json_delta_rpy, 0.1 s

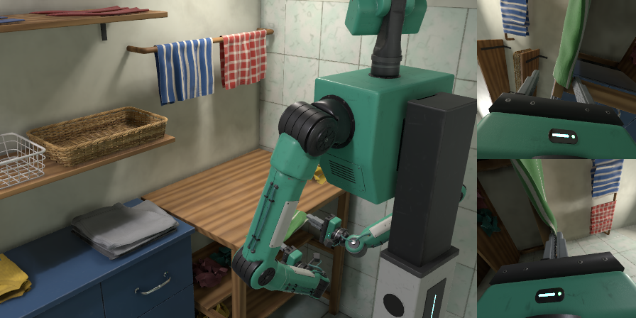R 414 -140 6, 97 17 17, -17 -3 99, 3. L 374 99 -10, 95 17 26, 26 4 -96, 70. Base. Camera -669 1011 894, 74 -55 -38, -60 -80 0

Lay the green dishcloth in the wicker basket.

{"right": {"grip": 0.00}, "left": {"position": {"x": 3.8, "y": 0.0, "z": 0.2}}}
